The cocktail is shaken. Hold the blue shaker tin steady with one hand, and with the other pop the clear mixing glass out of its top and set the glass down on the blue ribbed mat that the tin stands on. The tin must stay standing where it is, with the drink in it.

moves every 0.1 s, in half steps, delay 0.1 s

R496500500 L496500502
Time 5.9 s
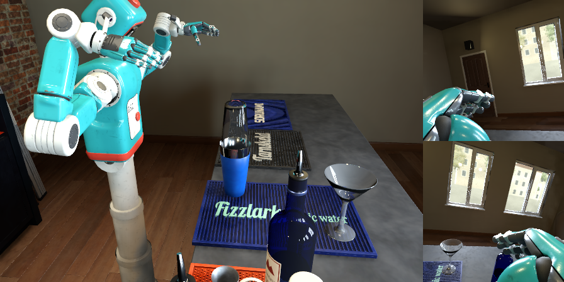C524 R464530417563567540571473435063t510492581i514569582m503570583r492570580l481569568e418559394 L494532526562556445421543456063t510508581i514431582m503430583r492430580l481431568e443554576

Lt500501500i500498500
Lt500505498i500493497m500496498r500498499
Lt500511494i500488493m500490494r500493496l500496498
L498498500t499514491i500482488m500487492r500487492l499492494
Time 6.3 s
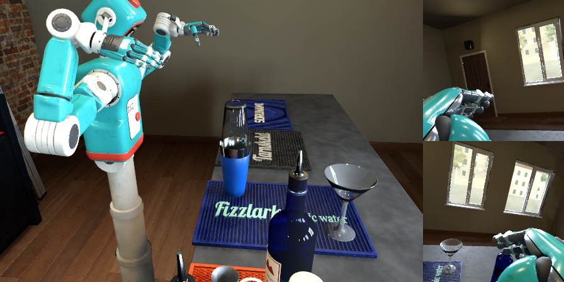C524 R464530417563567540571473435063t510492581i514569582m503570583r492570580l481569568e418559394 L494532526562556445421543456063t510510580i514427581m503428582r492429580l481431568e442554576

Lt500512490i500489491m500488492r500486491l498488490
Li500492493m500491493r500491494l498489489
Li500496496r500494495
Li500498498m500497498l500496495
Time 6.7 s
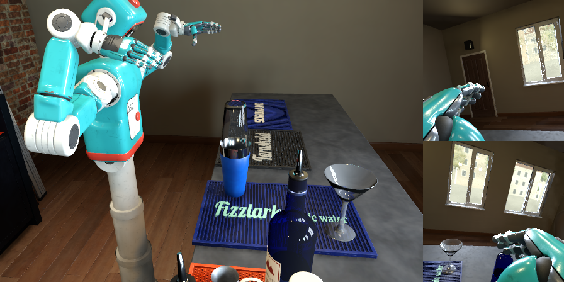C524 R464530417563567540571473435063t510492581i514569582m503570583r492570580l481569568e418559394 L494532525562556445421543456063t510524570i514413571m503414572r492414571l480420558e444554576

Ll500498497
Rt500499500i500502500 Li500501500
Rt500495498i500507497m500504498r500502499
Rt500489494i500513493m500510495r500507496l500504498
Rt499486491i500515490m500515491r500511494l499507495 Ll499498498
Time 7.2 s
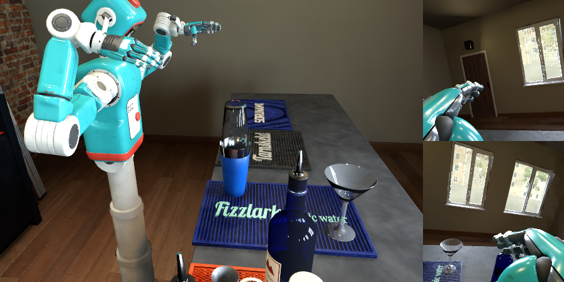C524 R464530417563567540571473435063t510491581i514571582m503571582r492570580l481569568e418559394 L494532526562556445421543456063t510524569i514413570m503412571r492412568l480418556e444554576

Rt500488490i500513490m500514490r500515490l499511491
Ri500508493l498511489
Ri500504495r500507494
Ri500502497l499504495
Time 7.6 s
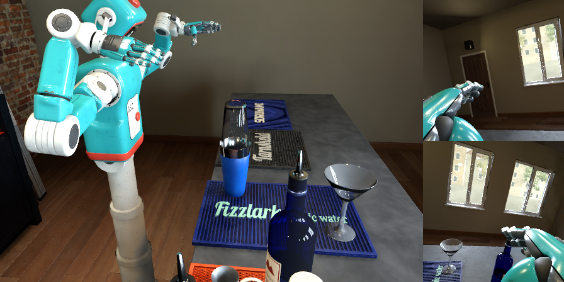C524 R464530417563567540571473435063t510476571i514585573m502587572r492585571l480579559e418559394 L494532526562556445421543456063t510524569i514413570m503412571r492412568l479417554e444554576

Ri500502497
R500500498i500502497l500502497 L500502500
R509510490502496502500i500502497 L518512497494504502500
R521522479504492504500i500502497 L540526492490510505500
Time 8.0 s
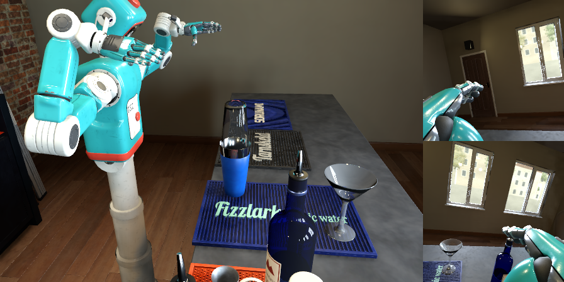C524 R465530416562567541571473435063t510476569i514586573m502588571r492588568l480582556e419559394 L495532525561556444421543456063t510524569i514413570m503412571r492412568l479417554e444554576

R535534470506488506500i500502497 L557544487486514507500
R547544470506484506500i500502497 L567560483484514507500
R557552483506482508500i501502497 L567574479484514507500
R562554499508480508500i501501497 L559582475484514507500
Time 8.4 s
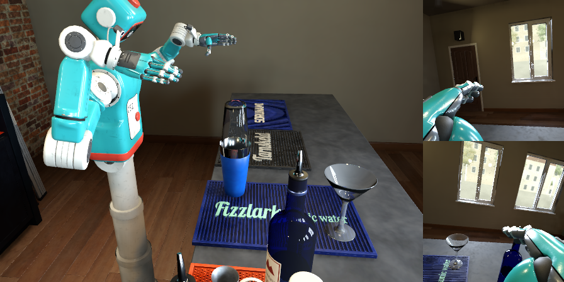C524 R473538411555567550578479442063t510476569i513586573m502588571r492588568l480582556e424568395 L508543522553553433415535460063t510524569i514413570m503412571r492412568l479417554e446558575

R559552521508480508500 L547588472484514507500
R556550537508482508500 L537592470484514507500
R553544551508484508500i500501499 L528596469486514507500
R549540560506484506500 L520598465486514507500
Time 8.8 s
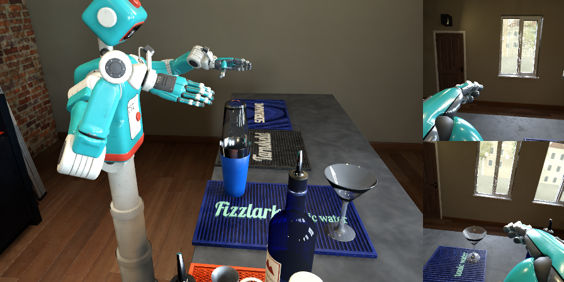C524 R487550416543567561587488452063t510476569i514587570m503588571r492588568l480582555e428574397 L518562515542547422409525466063t510524569i514413570m503412571r492412568l479417554e451568572

R547536566506486506500e537512514 L510598461484516507500
R545532568506488506500e549514522 L502598458484516509500
R544528572506488506500 L494598456482516509500
R540526574504488504500 L488596455480516509500
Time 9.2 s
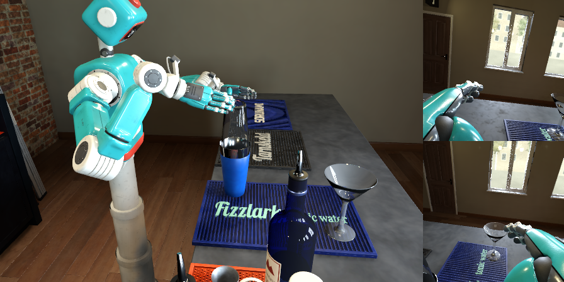C524 R497557430533565568592494461063t510476569i514587570m503588571r492588568l480582555e435576400 L520583506530540413405517475063t510524569i514413570m503412571r492412568l479417554e452581566

R536524576504490504500 L480594453480518509500
R532522574504490504500 L474590453478520509500
R526520569504492504500 L470580455479522511500
R519516561504494502500 L470566459481520511500
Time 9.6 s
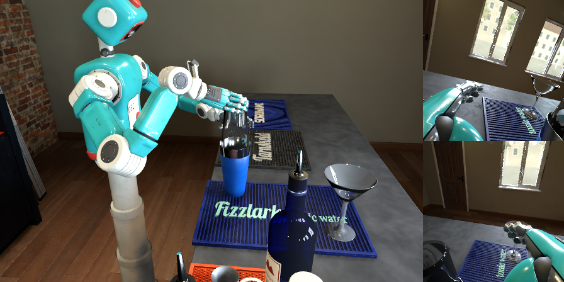C524 R506563445525564572595498468063t510476569i514587570m503588571r492588568l480583555e445579406 L516602495515527405401507487063t510524569i514413570m503412571r492412568l479417554e451590560

R512512545504496502500 L475548471484516509500
R508508530502496502500 L481530481488510505500
R501504514 L490512491494506502500
R496500504 L494502494
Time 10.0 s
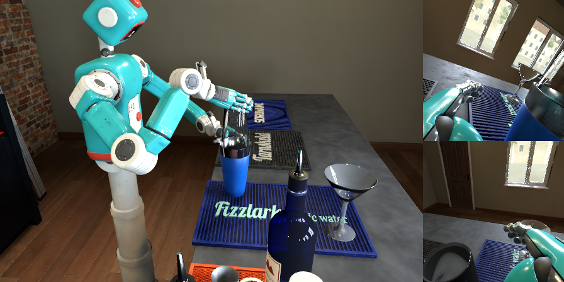C524 R509565454522563574596500471063t510476569i514587570m503588571r492588568l480583555e451580411 L512612490503517402400500497063t510524569i514413570m503412571r492412568l479417554e455590558

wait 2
L496498500
hold
R496498500 L494498500
hold
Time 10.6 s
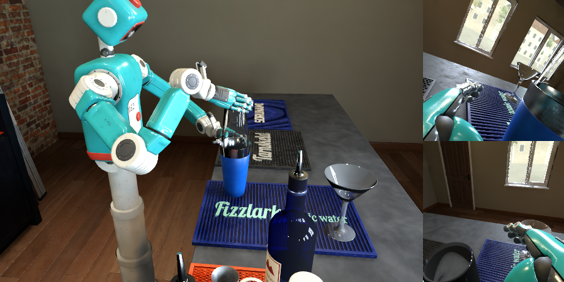C524 R509565454522563574596500471063t510476569i514587570m503588571r492588568l480583555e451580412 L511612489502517402400500498063t510524569i514413570m503412571r492412568l479417554e455590557

R494498498
hold
hold
R498500502t500500501i500498501m500499501r500499501l500500501 L496498496
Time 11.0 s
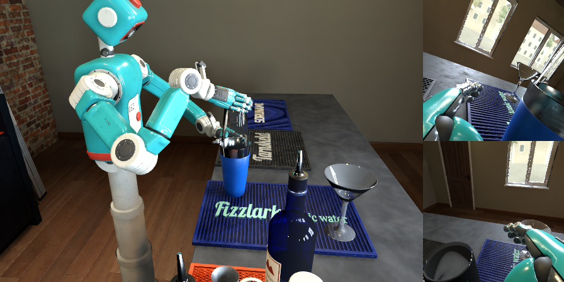C524 R508565454522563574596500471063t510476569i514587570m503588571r492588568l480583555e451580412 L511612489502517402400500497063t510524569i514413570m503412571r492412568l479417554e455590558

R503508512t500503503r500497503l500499502 L499498480
R509518524t500511508i499494504m500496502r500494505l501496504e511516521 L500500462
R512526533t500504504i500496504m500495504 L501504448
R512528535500500498500i500496503r500494504l501496504 L503506442
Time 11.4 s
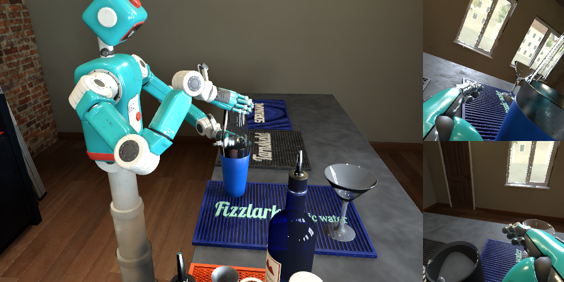C524 R510568458522563574596500471063t510481574i514583573m503585572r492584572l481579559e452582413 L512612484502517402400500497063t510524569i514413570m503412571r492412568l479417554e456592555

R510528536t500498499i500496503m500496504 L501506442
R506526532t500499500i500496503m500495504r500496502l500499501 L499506448
R503522528t500502501r500498501 L498506456
R503516522t500504502i500498501m500497501 L496504466
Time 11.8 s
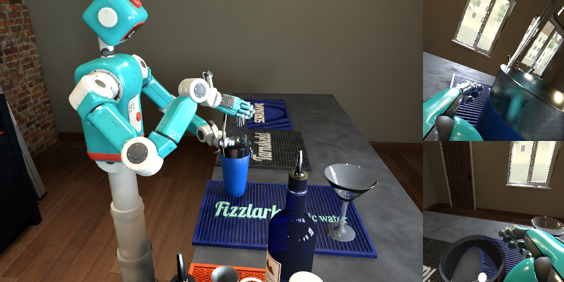C524 R513574465523563574596499471063t510481575i514579577m503580578r492579575l481575563e454585418 L513614472503517401400500497063t510524569i514413570m503412571r492412568l479417554e456599545

R501508514t500509504i500494502m500496501 L495500480
Rt500501501i500499500m500499500
Rt500503501i500498501m500499500
Rt500499500i500499502m500496503r500496503l500494505 Lt500498503i500505504m500506504r500505504l502504505
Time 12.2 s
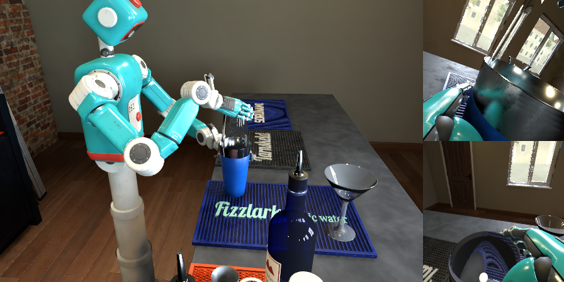C524 R514575467523563574596499471063t510486578i514575578m503576579r492578575l481576562e454587420 L512614469503517402400500497063t510524569i514413570m503412571r492412568l479417554e456601540

Rt500503502i500498502l500491507 Lt500496504
Rt500503502i500495503m500496503r500495503 Lt500496504i500505504m500505504r500505504l502504505
Ri500493503m500495502r500494503l500495503 Li500505503m500505503r500505504l501504504
Rt500505502i500493502m500494501r500494502 Lt500501500i500505504m500505504r500505504l501504504
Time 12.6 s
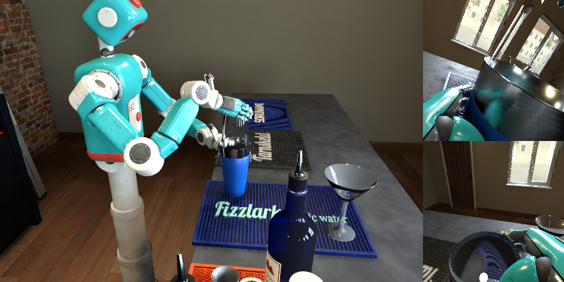C524 R514575467523563574596499471063t510488580i514572581m503572582r492574579l481567568e454587420 L512614469503517402400500497063t510521573i514418574m503418575r492417573l481421559e456601540

Rt500506502i500494501r500495501 Lt500503497i500505503m500505503r500506503l500504504
Rt500501500i500495500m500495500r500494500l501497502 L498500500i500499499m500505503r500506504l500504504
Ri500494500m500495500r500495500l501496502 Li500499499r500506503l500504503
Ri500494500m500495500r500495500 Lt500486508i500510504m500505501l500503502
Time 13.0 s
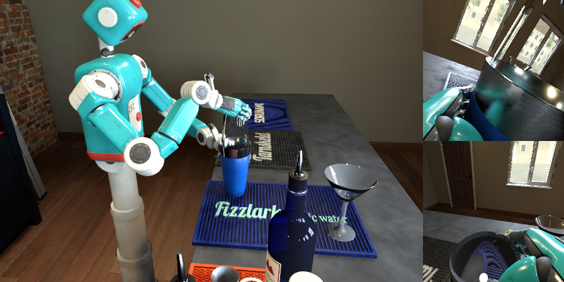C524 R514575467523563574596499471063t510491580i514564582m503566582r492566580l482564570e454587420 L513614469503517402400500497063t510524571i514420576m503423579r492424577l481426564e456601540

Rt500499500i500499500m500495500r500494500l500497501 Lt501469513i499521507m500510502r500506502
Rt500510502i500494501m500498500r500494500l500496501 Lt504454510i499529505m500515501r500509502
Rt501532501i500483500m500493500r500496500 Lt504458505i499527504m500516501r500511503
Rt503550492i500472496m500486499r500493500 Lt504456501i500532504m500521502l500504503
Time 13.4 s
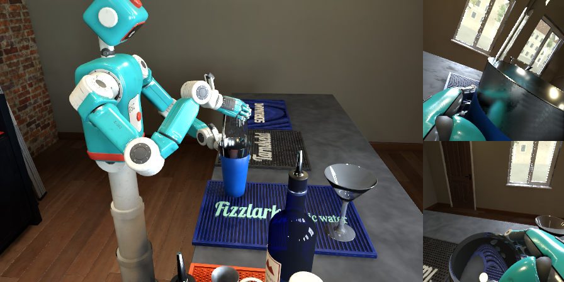C524 R514575467523563574596499471061t510492581i514562583m503564582r492563580l482559572e454587420 L513614469503517402400500497063t510513579i513425578m503425579r492427578l481429566e456601540

Rt503552488i499468494m500482498r501490501
L494496496500498500500r500512503l500503502
L494496496t503458501
Rm501482498
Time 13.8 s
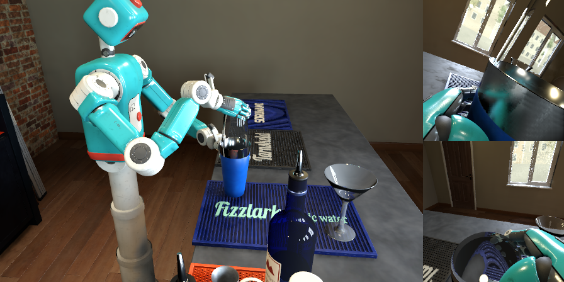C524 R514575467522563574596499472058t509495581i514562582m502564582r492563580l482559572e454587420 L513614469504517402400500496063t510512579i514425579m502426580r492428579l481432568e456601540

Rr501490500
Lt503459502r501512502
hold
L494500496
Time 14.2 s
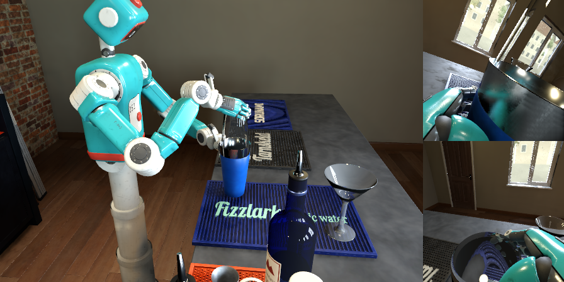C524 R514575467522563574596499472058t509495581i513562582m502564582r491563580l482559572e454587420 L513614469504517402400500496063t510513579i514426579m502426580r492428579l481433568e456601540

R496498500 L494504496
R496496502496502500500 L494506496
R498496504494502500500t504550488l500497501 L494506494
R498494506494500500500 L494506494
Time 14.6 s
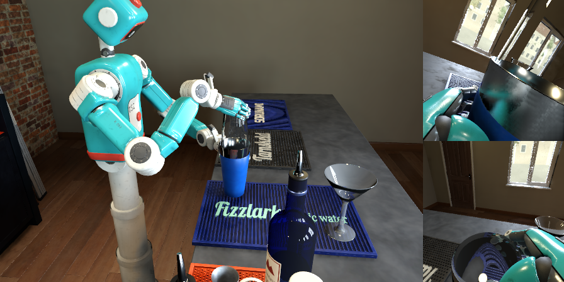C524 R513575467523564573596499471058t508495581i513562582m502564582r491563580l482559572e454586420 L513615469504517401400501496063t512514579i515426579m504427581r493429579l481433568e456601540

R498494506492500500500 L494506492
R496494504492500498500 L494506490i498531502m499520501
R496494504492500498500 L493506488
R496494504492502498500
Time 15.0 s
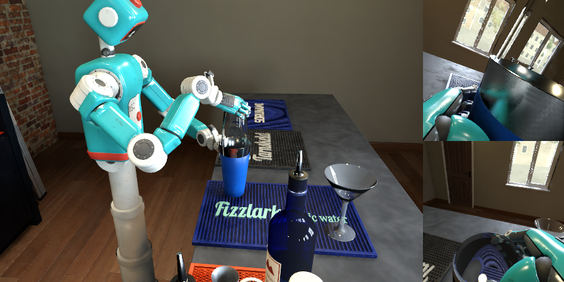C524 R514575469522568569596497472058t508495581i513562582m502564583r491563580l481558572e456585421 L513615470504517401400501496063t514514579i516426579m504427581r493429579l481433568e456601540

R496496502492502500500 L496506490
L496506492t498458501m499520501r499512503
hold
hold
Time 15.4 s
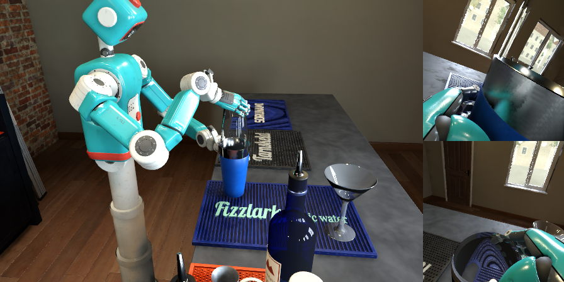C524 R513574470523571566596496471058t510495582i513562582m502564583r491563580l481558572e458584421 L513616469504517401400501496063t514514579i516427580m505428581r493429580l481433568e456601539

Lt497457501r500514503
Rt502549489i500467494
Li498531502m498521501r500516502
hold
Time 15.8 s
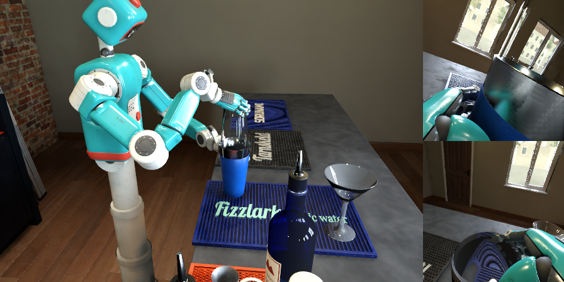C524 R513574470523571566596496471058t510495582i513562582m502564583r491563580l481558572e458584421 L513616469504517401400501496063t514514579i516427580m505428581r493429580l481433568e456601539

R498500496
hold
hold
hold
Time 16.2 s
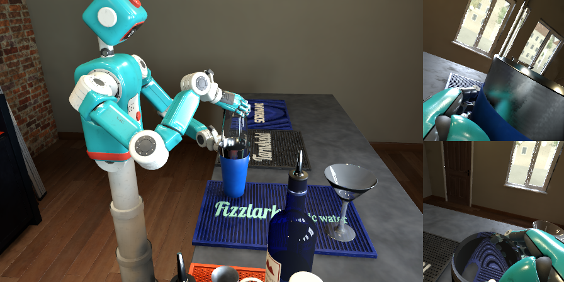C524 R514574470523571566596496471058t510495582i513562582m502564583r491563580l481558572e458584421 L513616469504517401400501496063t515514579i516427580m505428582r493430580l481433568e456601539

R496484494504500500500 L494502492
R497470490506500500500t501548489m501481498l501498501 Lt495457501i498530502m499521500
R497462488508500500500 L494500494
R495460488508500500500 L494500498
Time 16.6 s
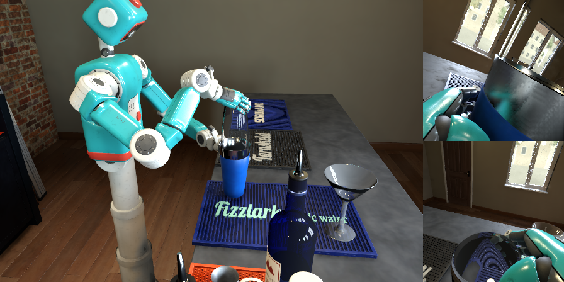C524 R514571468523569568596497471058t510495582i513562582m502564583r491563580l482558572e458582421 L513615469504517402400501496063t514514579i515427580m505428582r493430580l481433568e456601539

R494462490508500500500 L494500498
R494468492506500500500 L494498498
R496480494
hold
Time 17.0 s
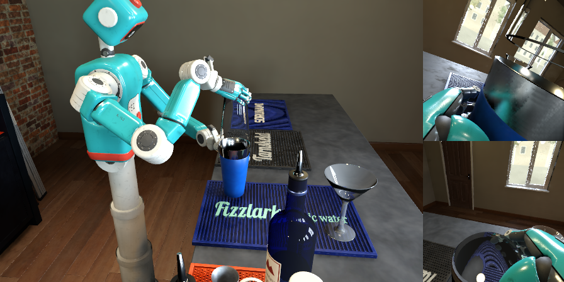C524 R514564467523566571596498471058t510495582i513562582m502564583r491563580l482558572e460579420 L513615469504517402400501496063t512514579i515428580m504428582r493430580l481433568e456601540

hold
hold
hold
Rt500548489r502489500
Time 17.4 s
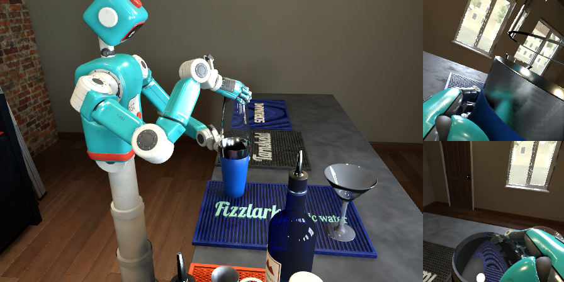C524 R514563467523566571596498471058t510495582i513562582m502564583r491563580l482558572e460578420 L513615469504517402400501496063t512514579i514428580m504428582r493430580l481433568e456601540

R496498500
hold
hold
hold
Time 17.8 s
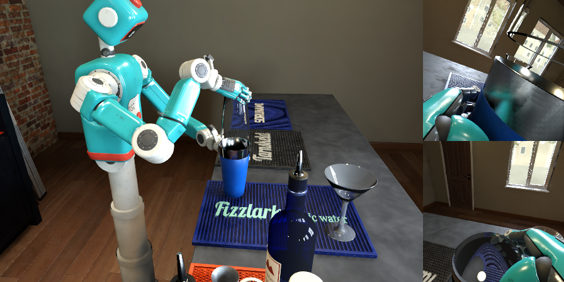C524 R514564467523566571596498471058t509495581i513562582m502564583r491563580l482558572e460578421 L513615469504517402400501496063t512514579i514428580m504428582r493430580l481433568e456601540

R491498476500506500500e494506496
R485498451500514500500
R480498425500522500500
R475500407500528500500 L494500496
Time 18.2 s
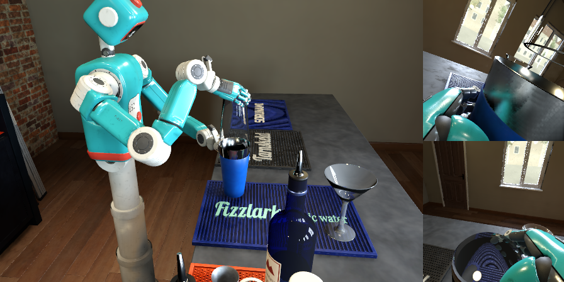C524 R512563461528566570593498465058t509495581i513562582m502564583r492563580l482558572e458580419 L513615469504517402400501496063t512514579i514428580m504428582r493430580l481433568e456601540

R475516399500530500500
R477536405500530500500
R482564427500524500500t502547490e431536473 Li500530502m499520500r500515502
R485588449500516500500e431546489
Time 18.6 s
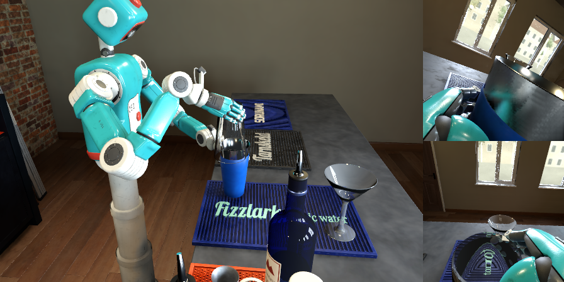C524 R508569440542566562584498445058t508495581i513562582m502564583r492563580l482558572e446582408 L513615469504517402400501496063t512514579i514428580m504428582r493430580l481433568e456601540

R488602467500510500500
R491606478500508500500
R493606488
R496604496
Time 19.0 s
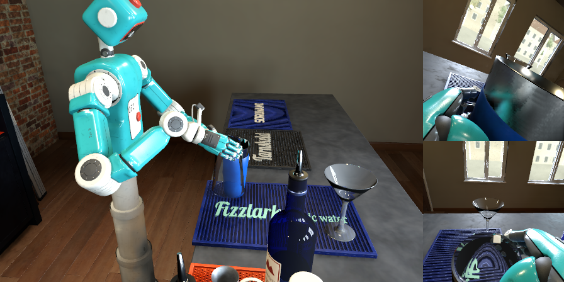C524 R507591434547566559580498440058t509495581i513562582m502564583r492563580l482558572e431591407 L513615469504517402400501496063t512514579i515428580m504428582r493430580l481433568e456601540

R496590500
R496570500
R496546500
R496528500
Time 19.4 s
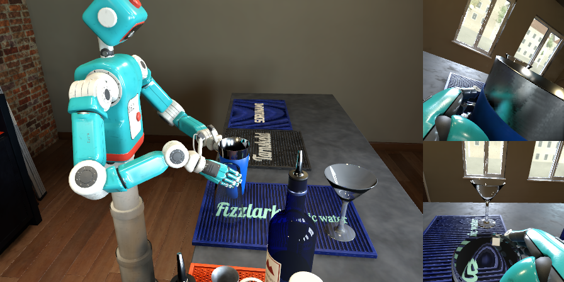C524 R507609433546566559580498440058t509495581i513562582m502564583r492563580l482558572e424597411 L513615469504517402400501496063t512514579i515428580m504428582r493430580l481433568e456601540

R496518500
R496514500
R496508500
hold
